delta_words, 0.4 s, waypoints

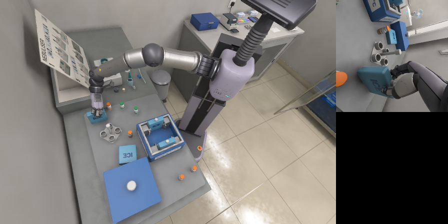R -273 713 425, -37 91 -16, 41 1 -91, 23, tips 12 20 105, 20 56 106, 5 56 106, -9 34 55. Base. Camera 806, 12 83 54, 99 -15 0

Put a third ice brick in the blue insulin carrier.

R right 2 up 18 ccw 1 close 17t502520493i499490496m500491496r500500497 B500500500
